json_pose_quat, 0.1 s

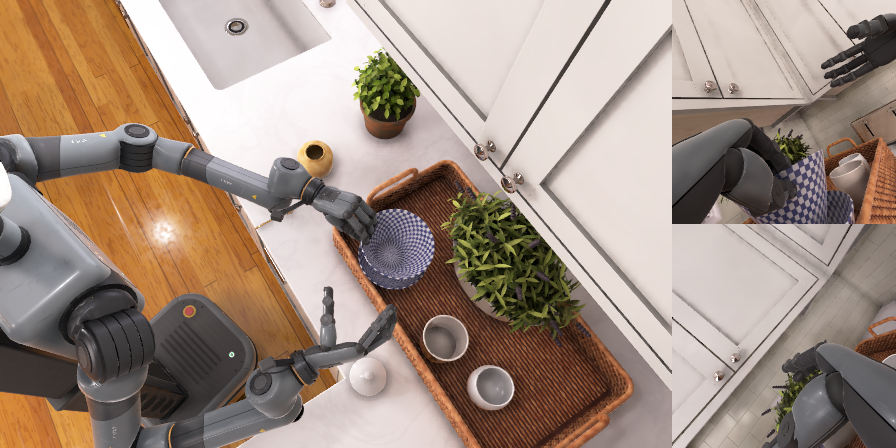R 389 -460 312, 91 40 10, 38 -91 14, 96, tips 17 -13 122, 29 106 124, 6 107 125, -18 107 121. L 538 -350 175, 5 -79 -61, -24 59 -77, 0, tips 17 -40 123, 24 -56 125, 6 -51 125, -13 -53 121. Camera 197 -571 1172, 30 26 -92, 68 -74 1
{"right": {"position": [0.389, -0.460, 0.312], "rotation": [0.100, -0.647, -0.183, -0.733], "gripper": 0.096, "thumb": [0.017, -0.013, 0.122], "index": [0.029, 0.106, 0.124], "middle": [0.006, 0.107, 0.125], "ring": [-0.018, 0.107, 0.121]}, "left": {"position": [0.538, -0.350, 0.175], "rotation": [0.029, 0.120, -0.890, 0.439], "gripper": 0.000, "thumb": [0.017, -0.040, 0.123], "index": [0.024, -0.056, 0.125], "middle": [0.006, -0.051, 0.125], "ring": [-0.013, -0.053, 0.121]}}

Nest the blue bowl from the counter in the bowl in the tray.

{"left": {"position": [0.536, -0.350, 0.140], "rotation": [0.024, 0.117, -0.887, 0.445], "thumb": [0.019, -0.066, 0.111], "index": [0.022, -0.037, 0.116], "middle": [0.006, -0.040, 0.119], "ring": [-0.013, -0.050, 0.119]}}
